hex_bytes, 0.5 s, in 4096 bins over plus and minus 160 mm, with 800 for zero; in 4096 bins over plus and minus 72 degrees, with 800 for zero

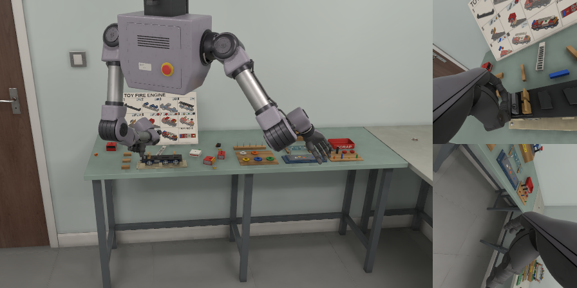R 458 743 1604, 47 76 -45, 35 30 89, 96, tips 15 -12 123, 26 105 124, 5 106 125, -16 106 122, -40 102 103. L -360 881 1906, 0 100 1, 52 1 -85, 0, tips 15 -39 106, 21 -49 107, 5 -43 74, -11 -40 66, -27 -38 59. Base. Camera 934, 1 39 92, 100 -2 0

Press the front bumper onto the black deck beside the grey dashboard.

8008008008008008000008008008008008008008008008008008008008008008007FD80A831800800800FE88097F57DD7F682F7D48008017F28017FE7EA8028007F3800800800
